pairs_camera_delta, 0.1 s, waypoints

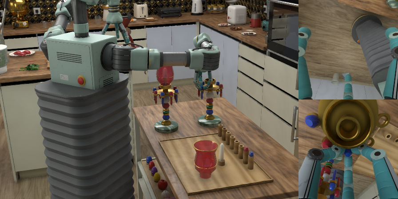R 275 -67 2075, 4 94 35, 10 34 -93, 14, tips 0 -15 146, 13 7 147, -13 8 146. L -185 -332 2193, 4 94 34, 83 16 -53, 142, tips 0 82 147, 71 -41 147, -71 -41 147. Base. Camera 883, -4 -94 -34

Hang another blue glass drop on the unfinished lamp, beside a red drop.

R: position x=+0 y=+0 z=+0 rotation rx=-0.4 ry=-0.1 rz=+0.1 grip=-13 thumb thumb_x=+0 thumb_y=+3 thumb_z=-2 index index_x=-4 index_y=-2 index_z=-2 middle middle_x=+4 middle_y=-2 middle_z=-2 | L: position x=+0 y=+0 z=+0 rotation rx=+0.0 ry=+0.0 rz=-0.1 | base forward=+0 left=+0 turn_left=+0.0
